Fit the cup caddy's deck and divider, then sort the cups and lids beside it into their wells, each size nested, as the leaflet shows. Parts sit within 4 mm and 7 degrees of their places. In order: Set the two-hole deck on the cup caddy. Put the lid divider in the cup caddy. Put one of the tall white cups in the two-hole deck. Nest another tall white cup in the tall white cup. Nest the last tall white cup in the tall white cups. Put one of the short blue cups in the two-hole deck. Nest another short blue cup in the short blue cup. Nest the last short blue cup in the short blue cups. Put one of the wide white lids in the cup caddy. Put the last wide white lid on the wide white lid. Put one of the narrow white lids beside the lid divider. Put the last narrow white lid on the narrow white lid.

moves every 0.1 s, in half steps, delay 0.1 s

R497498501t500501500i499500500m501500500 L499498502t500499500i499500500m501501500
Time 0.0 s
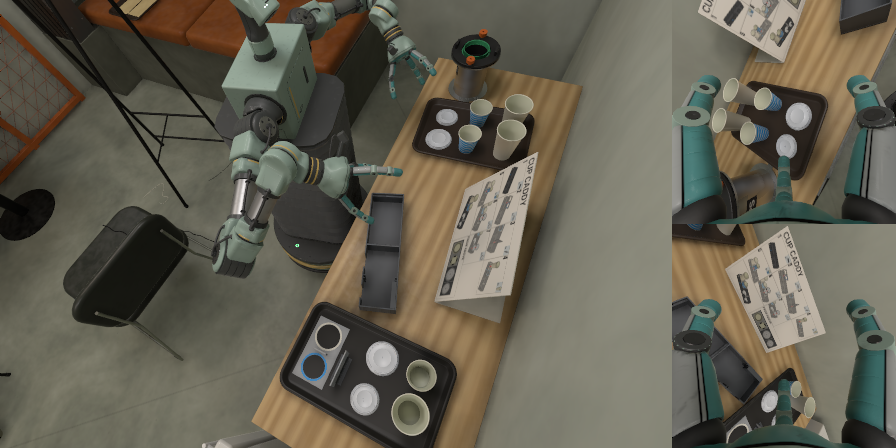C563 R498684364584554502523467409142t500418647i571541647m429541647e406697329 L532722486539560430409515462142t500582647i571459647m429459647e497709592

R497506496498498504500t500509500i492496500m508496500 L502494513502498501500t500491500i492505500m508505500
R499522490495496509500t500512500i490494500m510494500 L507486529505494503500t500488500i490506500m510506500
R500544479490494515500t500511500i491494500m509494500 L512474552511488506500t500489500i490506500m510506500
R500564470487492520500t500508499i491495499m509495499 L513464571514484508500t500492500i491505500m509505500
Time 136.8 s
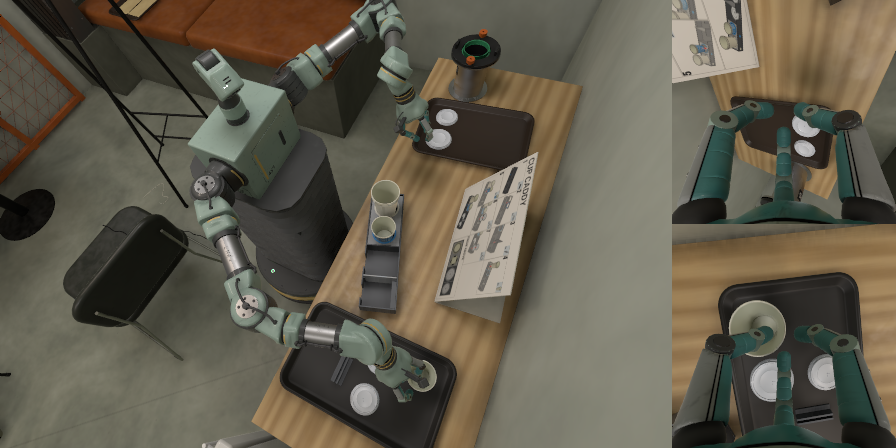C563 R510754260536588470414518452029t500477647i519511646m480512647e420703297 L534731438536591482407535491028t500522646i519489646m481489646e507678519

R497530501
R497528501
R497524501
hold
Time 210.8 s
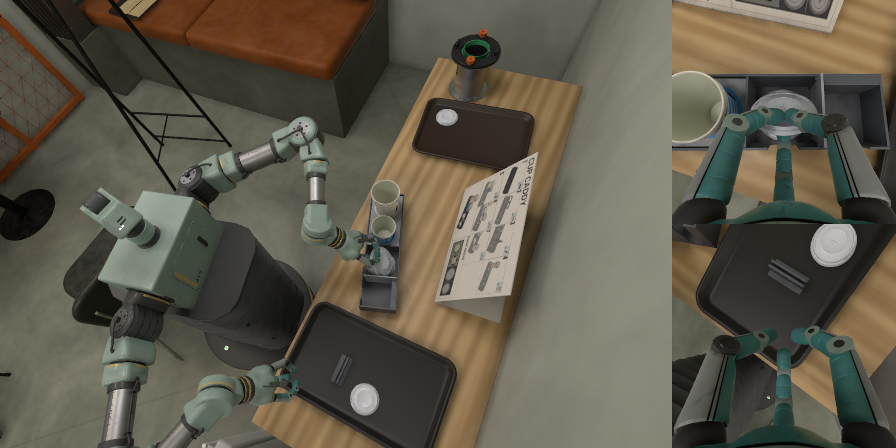C563 R432756263548585521468539414020t500482646i516509646m484509647e352706204 L491763349564576490526467409004t500509644i507497643m489493645e446702423

L494518503499500497500t500504500i503498500m498499500
L495518502497500496500t500505500i504497500m497498500
L495518502497500496500t500514501i513492502m488493501
L492516502499500497500t500516502i515491503m487493501
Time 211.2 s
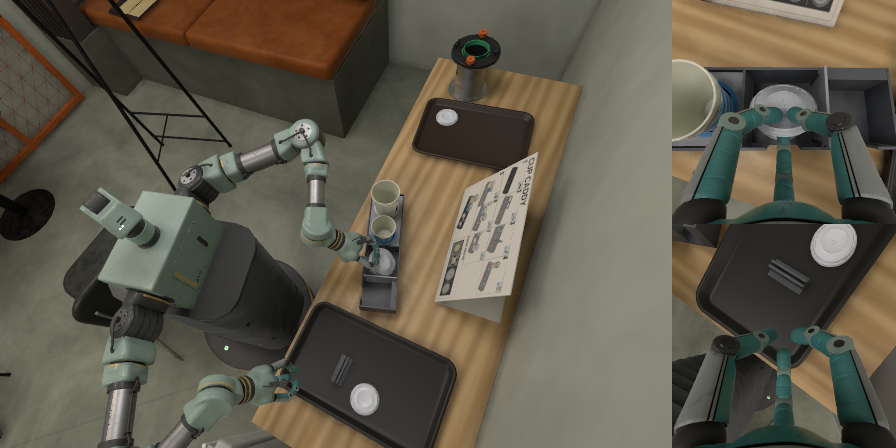C563 R432756263548585521468539414020t500482646i516509646m484509647e352706204 L491766349565575489525466410015t500516644i512494644m485491645e446705424

L491516504499500497500t500514502i513492503
L489512503i508495502m494497501
L489512503i504497501
L489510503t500502500
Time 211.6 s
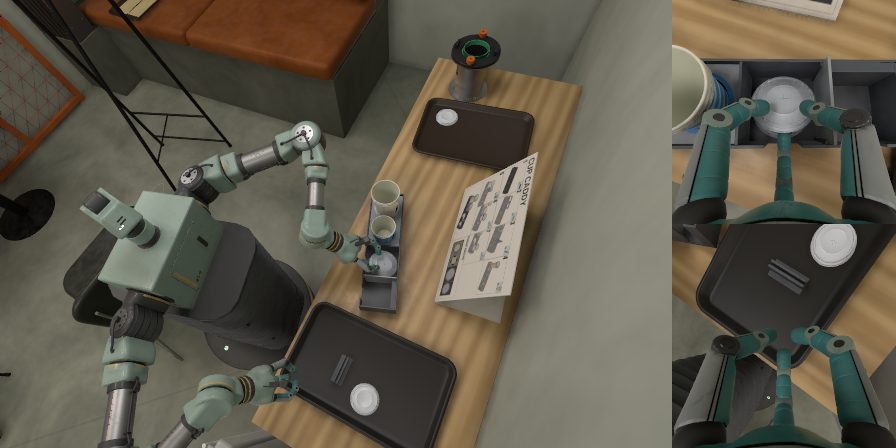C563 R432756263548585521468539414020t500482646i516509646m484509647e352706204 L489769349566574489525465410042t500529646i525486646m474486646e447706424

L487510502t500501500
L486508504
L485506503
L482506504
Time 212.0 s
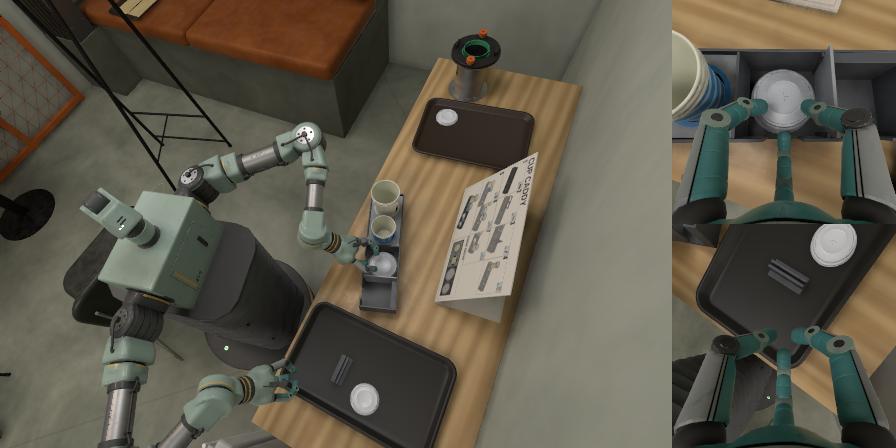C563 R432756263548585521468539414020t500482646i516509646m484509647e352706204 L487771350566574489525465410044t500530646i526485647m474485647e447707424

L480504503
L482502504
L482502504
hold
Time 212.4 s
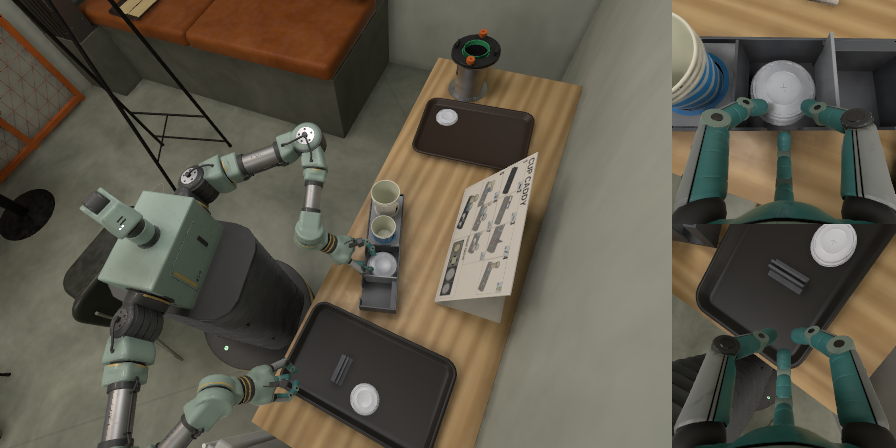C563 R432756263548585521468539414020t500482646i516509646m484509647e352706204 L484772350566574489525465410044t500530646i526485647m474485647e447708424

hold
hold
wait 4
L505486503
L512476502501500498500
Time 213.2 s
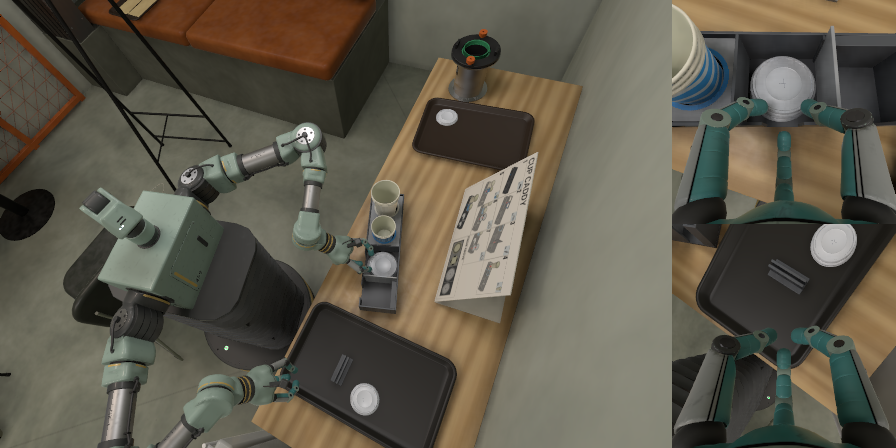C563 R432756263548585521468539414020t500482646i516509646m484509647e352706204 L483773350566575489525465410044t500530646i526485647m474485647e447708424

L521470500
L526474498
L530482496
L531488497
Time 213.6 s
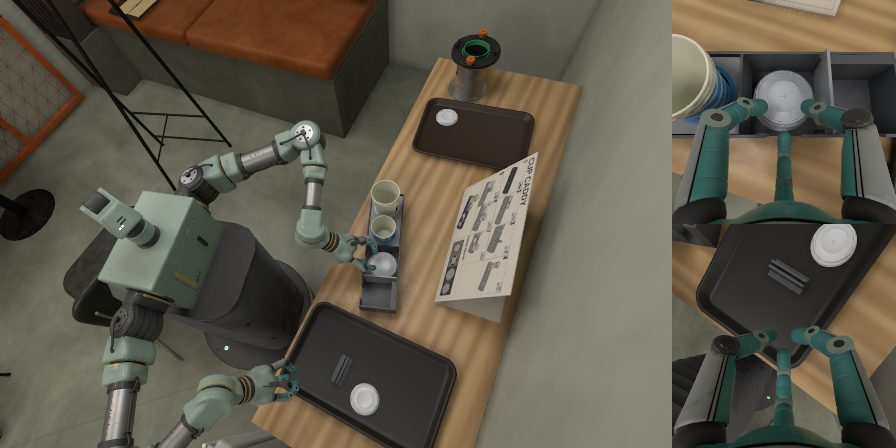C563 R432756263548585521468539414020t500482646i516509646m484509647e352706204 L488768350566574490525466409044t500530646i526485647m474485647e447705424

L527496497500500500500
L519502499
L509508500
L502510501
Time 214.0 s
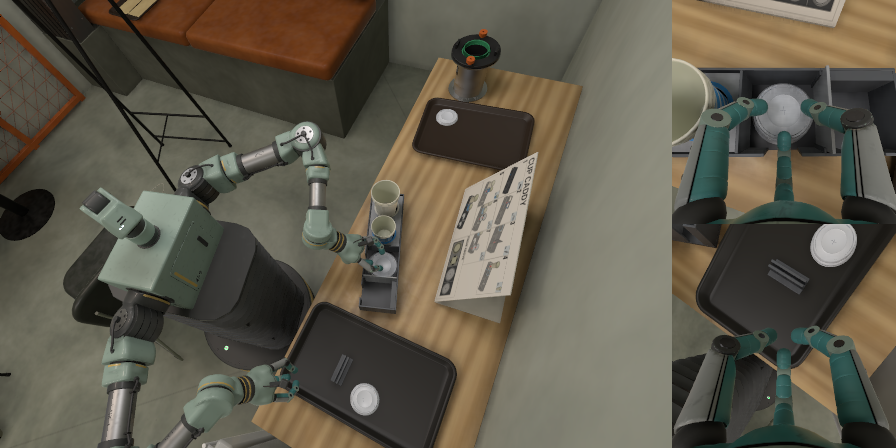C563 R432756263548585521468539414020t500482646i516509646m484509647e352706204 L492768349566574490525466409044t500530646i526485647m474485647e447706423

L495508504
L493504505
L491504509m499499500
L491504509m498498501
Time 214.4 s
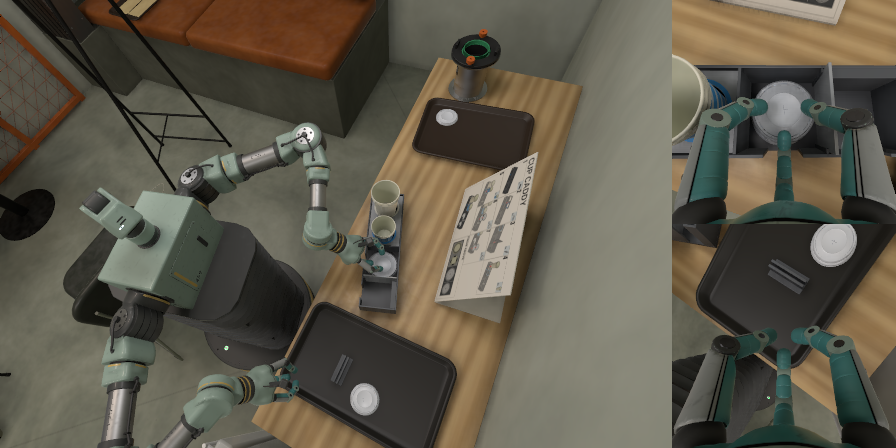C563 R432756263548585521468539414020t500482646i516509646m484509647e352706204 L492770349566574490525466409043t500530646i526485647m476486646e447707423

Lm497497501
Lm496497501
L496496503m494496502
L497492501
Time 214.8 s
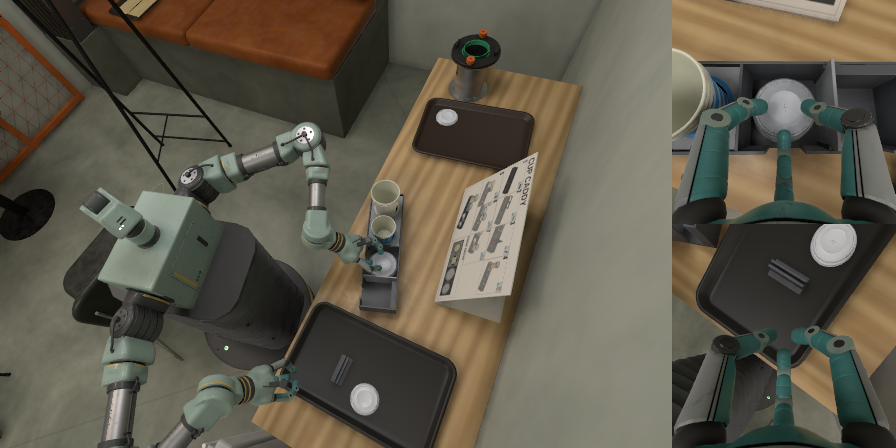C563 R432756263548585521468539414020t500482646i516509646m484509647e352706204 L491770350566574490525465409042t500530646i526485647m477487645e447707424

L497488501m493495502
L499488502
Lm495497501
Lm501501500
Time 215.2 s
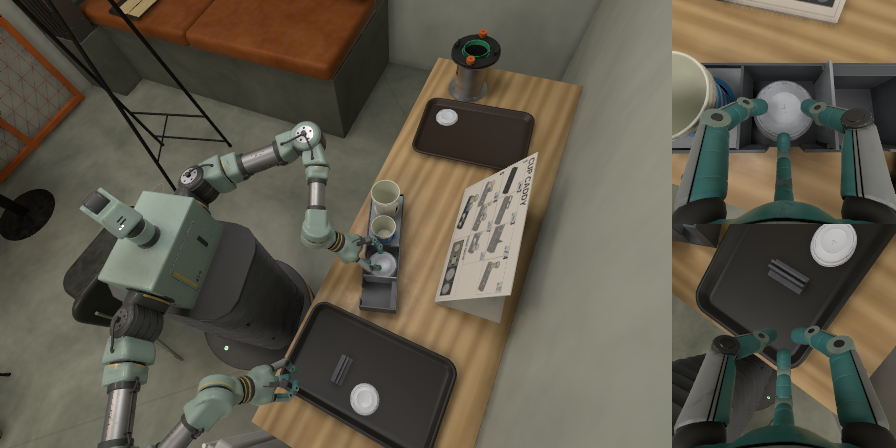C563 R432756263548585521468539414020t500482646i516509646m484509647e352706204 L491768350566574490525466409047t500530646i526485647m471483647e447706424

Lm503502499
hold
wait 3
L503498499
L507500495
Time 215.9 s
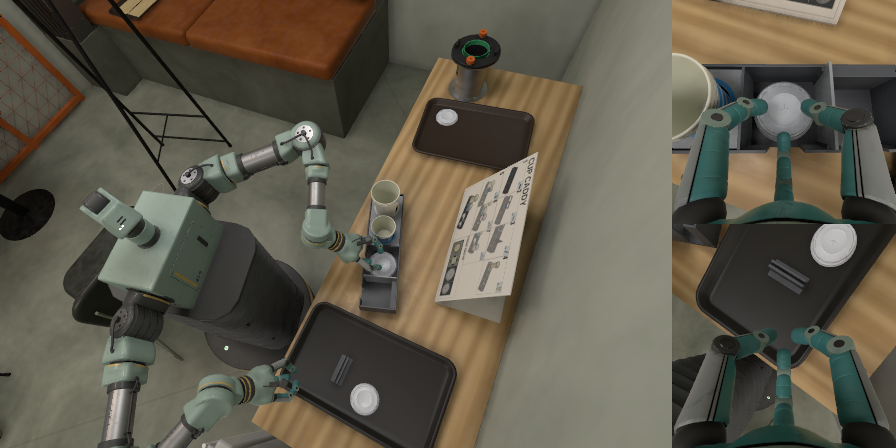C563 R432756263548585521468539414020t500482646i516509646m484509647e352706204 L491768350566574490525466409045t500530646i526485647m473484646e447706424

L506504494e503498490
L499506497e503504490
L495506504e501504498
L492504507
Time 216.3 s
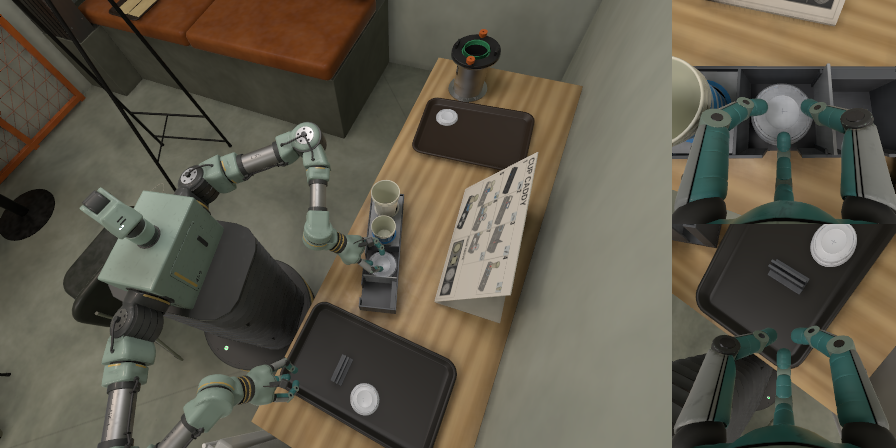C563 R432756263548585521468539414020t500482646i516509646m484509647e352706204 L492769349566574490525466409045t500530646i526485647m473484646e447706422

L491502509
L492500507
L493500505
hold
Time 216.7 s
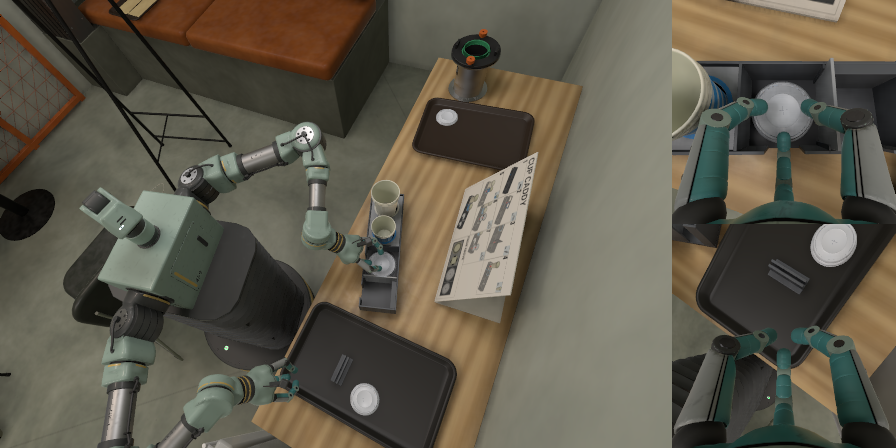C563 R432756263548585521468539414020t500482646i516509646m484509647e352706204 L491770350566574490525466409045t500530646i526485647m474484646e447706423

L496494503
L499490502
L499484502
L499484502
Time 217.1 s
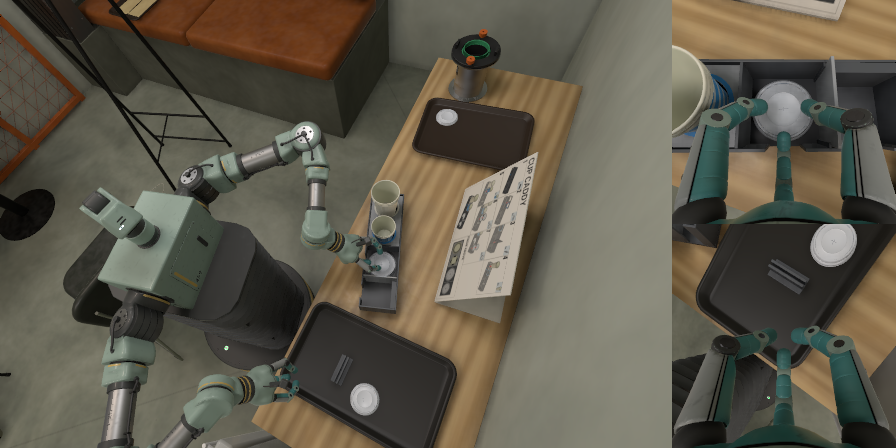C563 R432756263548585521468539414020t500482646i516509646m484509647e352706204 L490770350566574490525466409044t500530646i526485647m474485646e447706423

hold
hold
hold
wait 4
R516498509 L492482502
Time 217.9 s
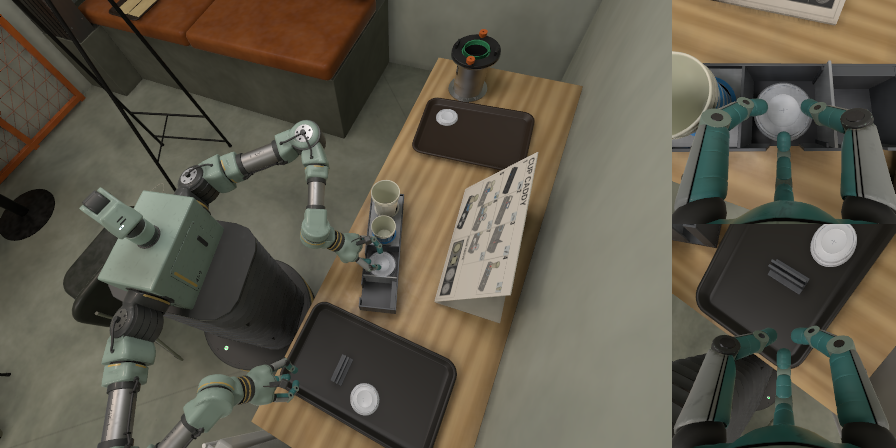C563 R432756263548585521468539414020t500482646i516509646m484509647e352706204 L491768350566574490525466409044t500530646i526485647m474485646e447705424

R535500519 L485464503t500496500i496502500m503502500
R559502530 L480438498499504502500t500488500i490506500m509506500
R573502538 L483428493500510504500m510506500
R588502544498498499500 L504438480498524508500t500499500i497501499m502501500
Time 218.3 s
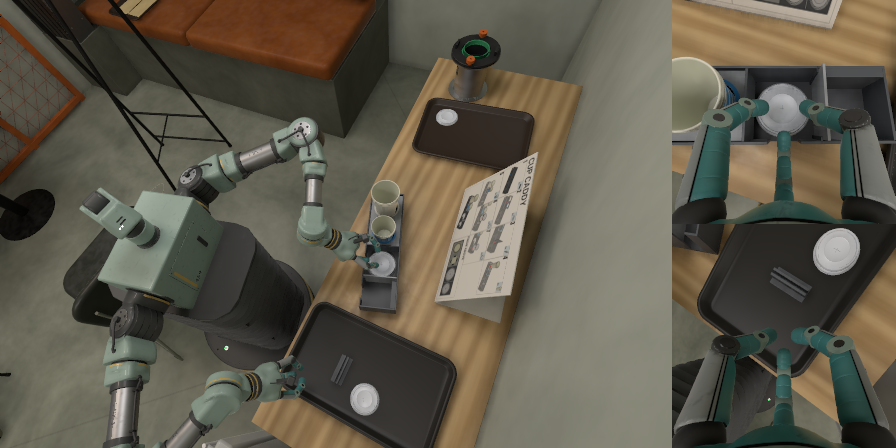C563 R438756266548585521468539414020t500482646i516509646m484509647e358705205 L489763350566574489524466409037t500526647i523487647m476486646e446702424

R601504549 L527462467499534511500t500495498i492504497m507504497
R610504554 L547484460498542512500t500499500i499501500m501500500
R613506556500498500500e609492563 L556494456498544512500t500494498i494504498m506504498
R612504555 L557498454498544512500t500492497i491505496m509505496
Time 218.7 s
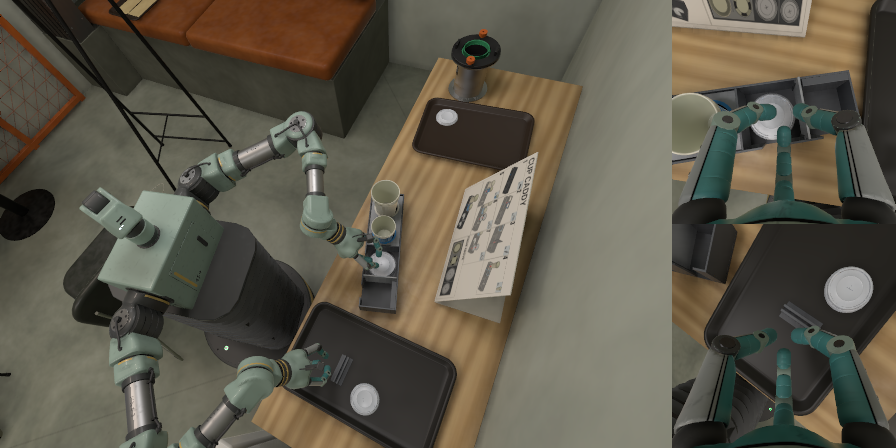C563 R458758275547586521469539413020t500482646i516509646m484509647e382703215 L493755343556579476506466406021t500519646i515491646m484490645e445700425

R610504554 L556496453498544512500t500500501i501499501m500500501
R610504554499498497500 L555498455498544512500t500501501i500500501m500500501
R610504554 L557496454498544512500t500498500i497502499m503502499
R610504554 L556500456499542511500t500502501i503498502m498499502
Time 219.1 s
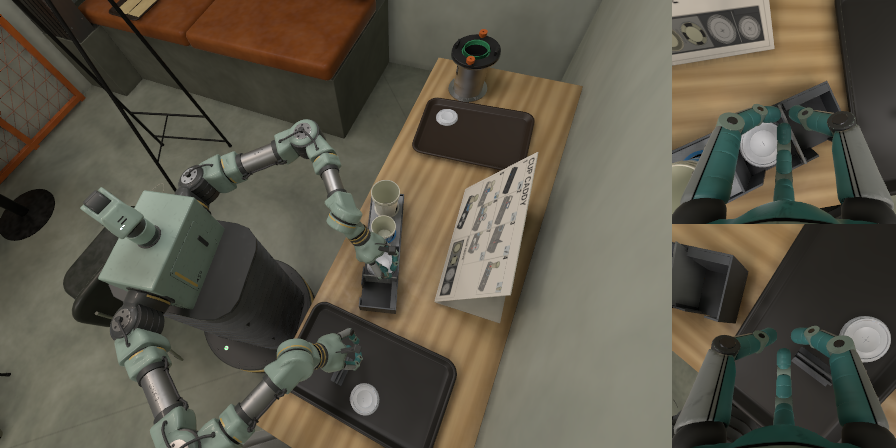C563 R477759283547586522470539413020t500482646i516509646m484509647e395703225 L502755335543582463486466407015t500516646i512493645m487492645e447703421

R608504553500498500500 L557498454499542511500t500502501
R599504548 L551500457499540511500i505497502
R586502543 L544498462498536508500
R565502531499500497500 L532498472499528506500
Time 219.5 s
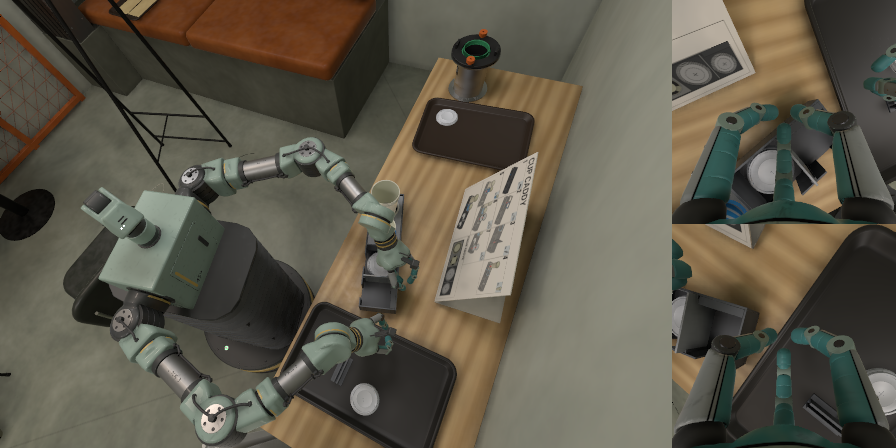C563 R499760294546586523471538412020t500482646i516509646m484509647e413706245 L514756325523585453463463415019t500518646i515491647m485492647e450708401

R545500522 L521496479498520504500
R523498513 L509496489
R508496507
hold
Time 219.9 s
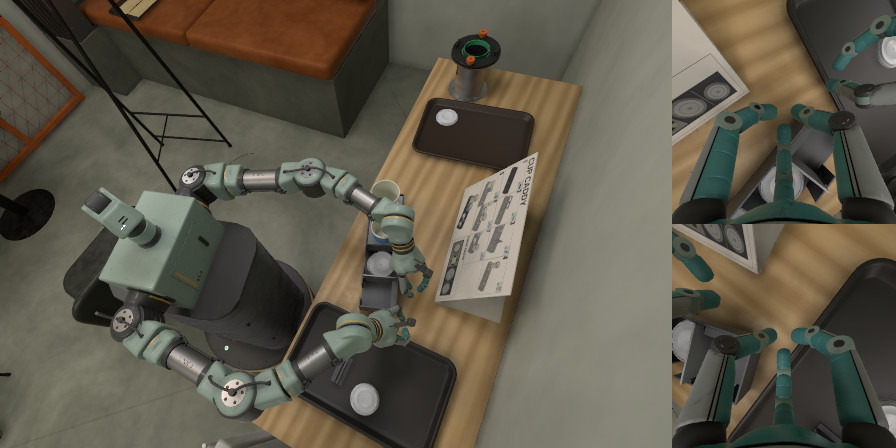C563 R507761297546586522471538412020t500482646i516509646m484509647e417707252 L518756321515585450455461420019t500518646i515491646m485491647e450709391

hold
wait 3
R496498498
R497498496 L493498501
hold
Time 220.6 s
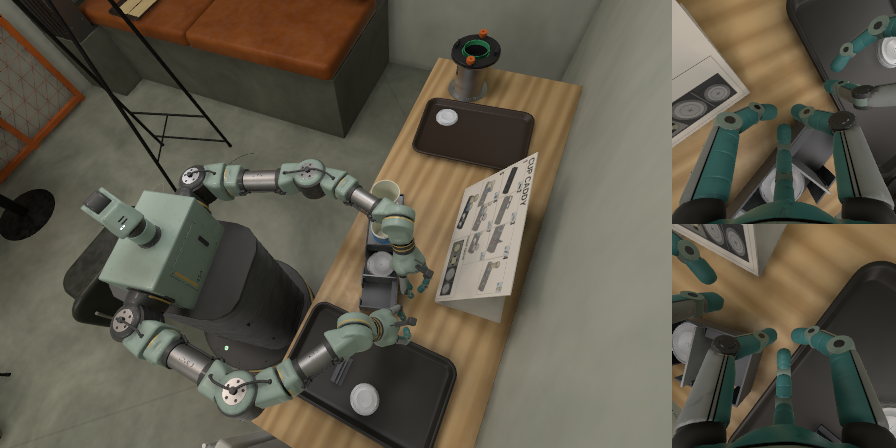C563 R507761298547586522472538412020t500482646i516509646m484509647e417707252 L518756321515585450455461420019t500518646i515491646m485491647e450709391

hold
hold
hold
B500503494
B501509484
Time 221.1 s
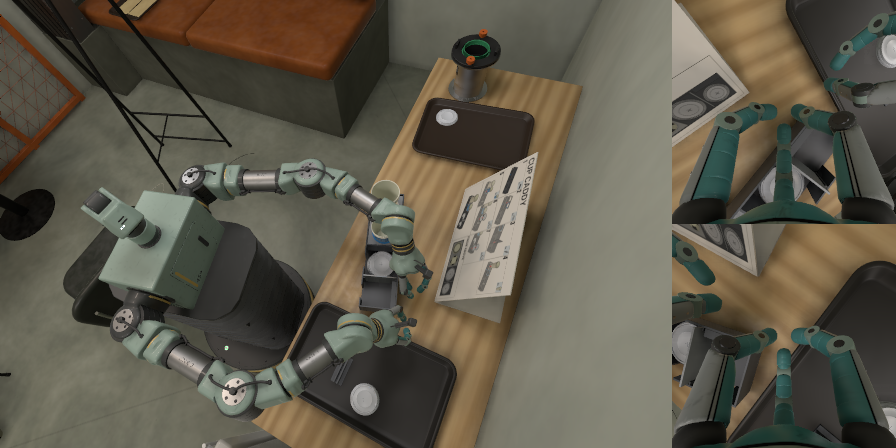C563 R508761297547586522472538412020t500482646i516509646m484509647e417707252 L518756321515585450455461420019t500518646i515491646m485491647e450709391

B503515472
B504521461
R498498504 B505527450
L495498504 B506532441
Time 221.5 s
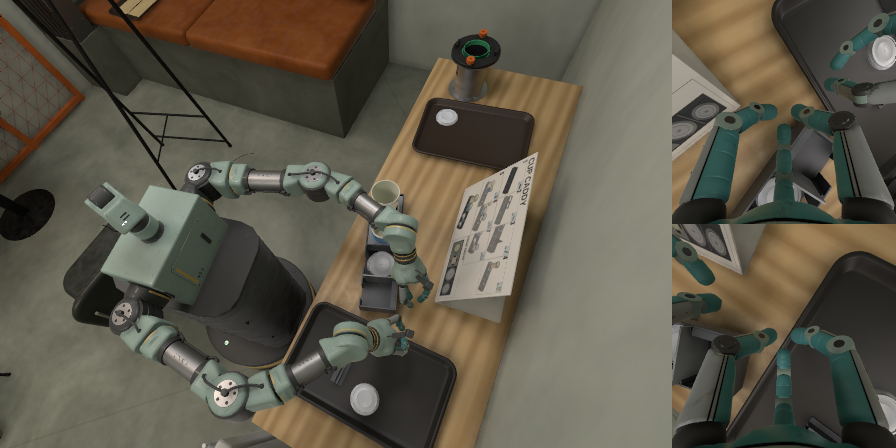C563 R505761289548586519465538415020t500482646i516509646m484509647e411707252 L517756312511585449449461424019t500518646i515491646m485491647e455709388

B506535434
B507538429
B508541424
B509542421
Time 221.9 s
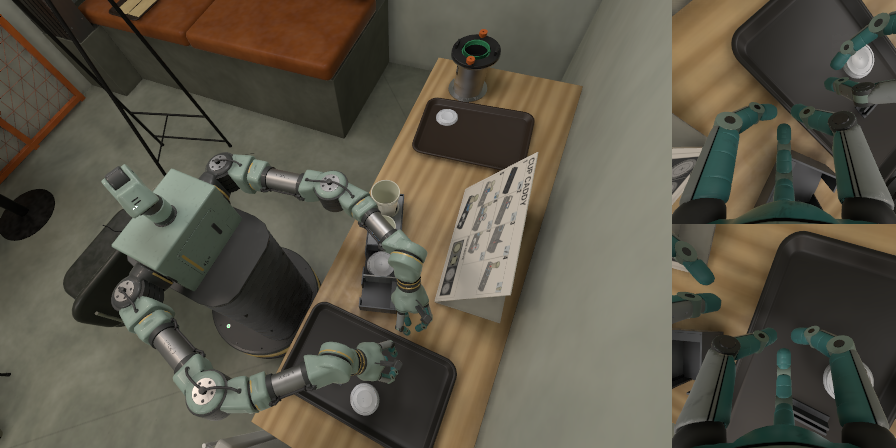C563 R497761272551586509449538423020t500482646i516509646m484509647e398707253 L513756293501585448435461435019t500518646i515491646m485491647e467709378

B509542421
B509541423
B508540426
B507537431
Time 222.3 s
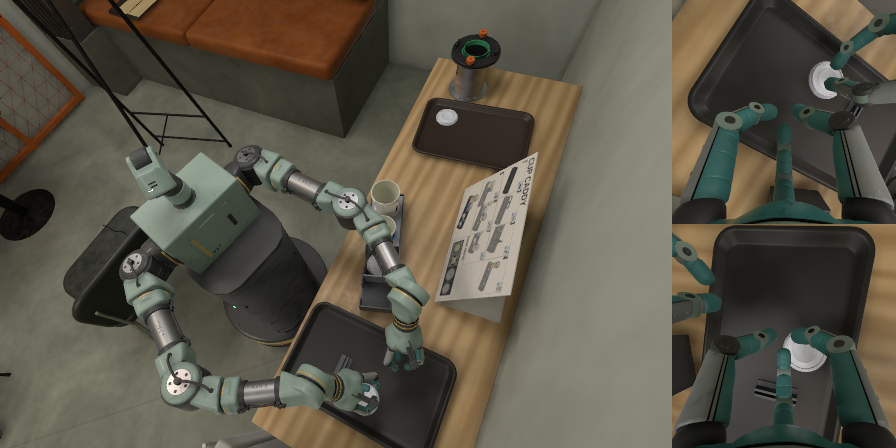C563 R484761253552586497432538437020t500482646i516509646m484509647e382708258 L504756269489585449422461452019t500518646i515491646m485491647e479709363

B506533437
B505529445
B504524455
B503519466
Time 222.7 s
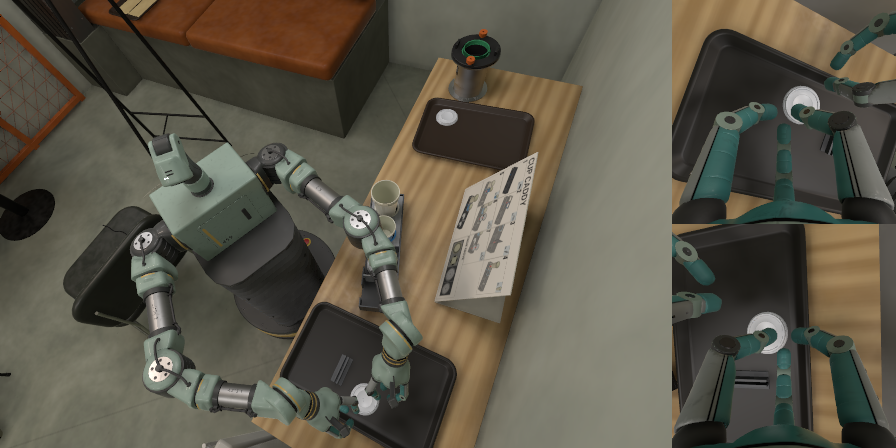C563 R469761241550586487422538451020t500482646i516509646m484509647e370707264 L492756253479585452414461468019t500518646i515491646m485491647e486709350

B502513477
B501506488
hold
hold
